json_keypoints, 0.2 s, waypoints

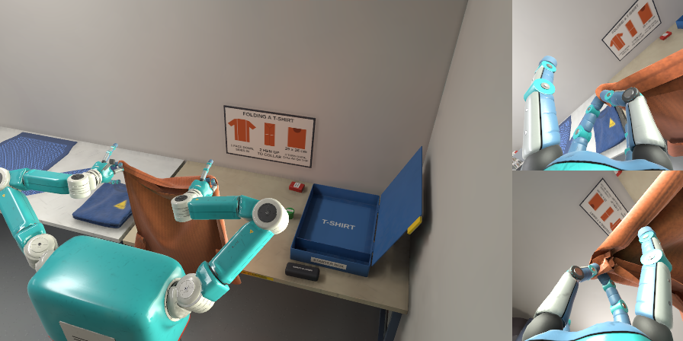R 447 -154 558, 98 0 -19, 0 100 -1, 0, tips 0 -5 124, 75 0 122, 0 8 123, -75 0 122. L 445 238 555, 98 -1 -20, -1 -100 0, 0, tips 0 14 120, 76 0 122, 0 5 121, -76 0 122. Base. Camera -645 -689 1456, 78 26 -58, 31 -95 -1
{"right": {"points": [329.6, -153.5, 581.4, 447.3, -164.0, 558.3, 447.3, -144.0, 558.2], "thumb": [0.0, -4.7, 123.7], "index": [75.3, 0.0, 122.0], "middle": [0.0, 8.3, 122.8], "ring": [-75.3, 0.0, 122.0]}, "left": {"points": [328.0, 239.4, 579.3, 445.4, 228.5, 554.8, 445.6, 248.5, 554.8], "thumb": [0.0, 13.9, 120.4], "index": [75.6, 0.0, 122.0], "middle": [0.0, 4.6, 121.2], "ring": [-75.8, 0.0, 121.8]}, "base": [0.0, 0.0, 0.000]}

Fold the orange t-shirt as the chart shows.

{"right": {"points": [330.5, -153.0, 574.4, 447.9, -163.5, 549.7, 447.9, -143.5, 549.6], "thumb": [0.0, 25.7, 97.9], "index": [74.9, 0.0, 122.1], "middle": [0.0, -28.7, 87.8], "ring": [-74.9, 0.0, 122.1]}, "left": {"points": [329.2, 240.3, 572.1, 446.3, 228.8, 546.5, 446.6, 248.8, 546.7], "thumb": [0.0, -8.6, 104.6], "index": [75.7, 0.0, 122.0], "middle": [0.0, 36.2, 86.3]}}
